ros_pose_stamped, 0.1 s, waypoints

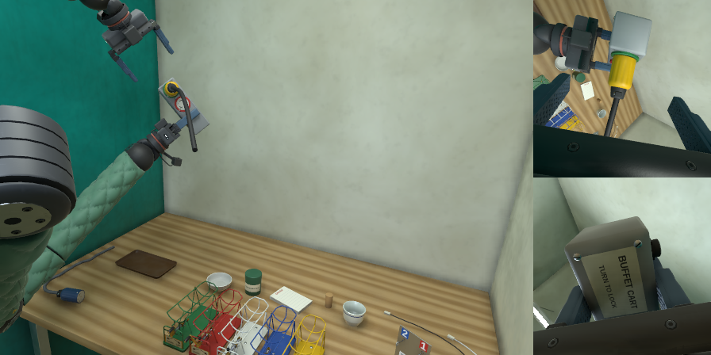R 656 -676 567, -7 -80 60, 95 -23 -19, 56. L 614 -548 713, 23 -61 -76, -7 -79 61, 110. Camera -441 -297 747, 82 -48 -31, -49 -87 4
right_pose: {position: {x: 0.6555, y: -0.6763, z: 0.5672}, orientation: {x: 0.291, y: 0.338, z: -0.728, w: 0.521}}
right_gripper: {position: 0.0558}
left_pose: {position: {x: 0.6138, y: -0.5484, z: 0.7125}, orientation: {x: 0.938, y: 0.004, z: 0.122, w: 0.325}}
left_gripper: {position: 0.1100}

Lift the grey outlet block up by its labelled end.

right_pose: {position: {x: 0.6563, y: -0.6761, z: 0.5685}, orientation: {x: 0.292, y: 0.337, z: -0.728, w: 0.521}}
right_gripper: {position: 0.0457}
left_pose: {position: {x: 0.6133, y: -0.5479, z: 0.7128}, orientation: {x: 0.938, y: 0.003, z: 0.121, w: 0.325}}
